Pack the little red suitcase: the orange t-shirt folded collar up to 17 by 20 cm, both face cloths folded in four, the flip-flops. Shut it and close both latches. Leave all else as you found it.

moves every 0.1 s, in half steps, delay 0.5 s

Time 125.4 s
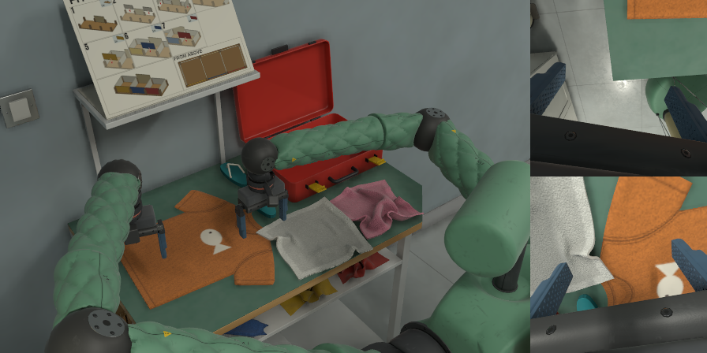C535 R493765570500600500414500449101e608725619 L424740515500600500597500525101e441666390

R499506510502534501495 L499524520500528500494
R499506510500534500500 L499524520500528500500
R499506510500534500494 L499524520500528500495
R498506509500534500500 L499524520502528501500
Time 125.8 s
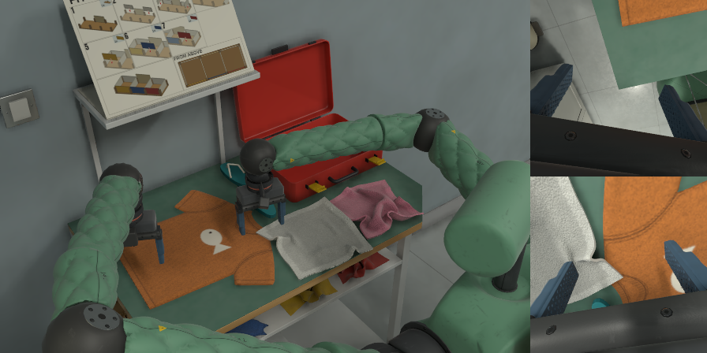C535 R492767572501600500404501470090e608726619 L423746519500600500600500506090e439668395

R498506509499534502494 L500522521502528501494
R498506509499534502500 L499522520500528500500
R499506510502534501494 L499524520500528500494
R499506510502534501500 L499524520500528500500
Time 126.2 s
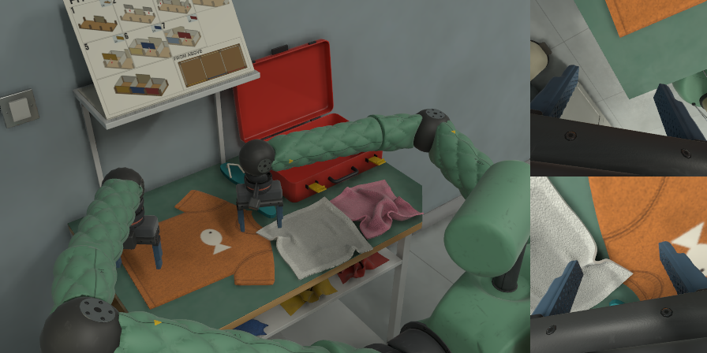C535 R492769574501600500400501495079e609726620 L423752523500600500599499485079e436670400

R498506509500534500495 L499524520502526501495
R498506509500534500500 L499524520502526501500
R498506509500534500494 L499524520500528500494
R499506510500534500500 L500522521500530500500
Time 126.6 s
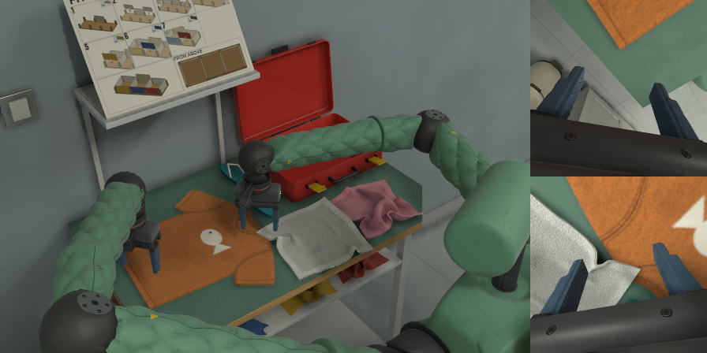C535 R491770576500600500402500520067e609727620 L422758528500600500594500465067e434672405

R499506510500534500494 L500522521500528500494
R499506510502534501500 L499524520502528501500
R498506509502534501495 L499524520502528501495
R498506509500534500500e490500497 L499524520500528500500
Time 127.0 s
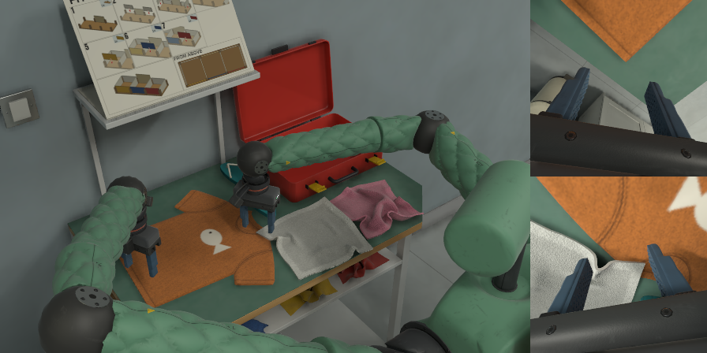C535 R490772578500600500410500544056e609728620 L421763532500600500585500447056e432674410

R498504509500534500494e490500497 L499524520500528500494
R499504510500534500500 L499524520500528500500
R499506510500532500497 L499522520502526501497
R499504507500528500500 L500518516502522501500
